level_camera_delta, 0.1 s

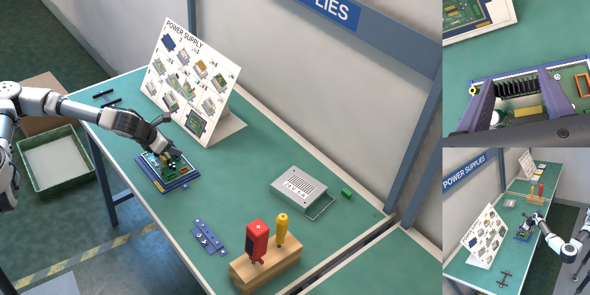R -152 1035 1062, 52 77 37, 57 1 -82, 49. Base. Camera 1094, 0 70 72, 100 0 0

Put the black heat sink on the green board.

R500505500500500500491
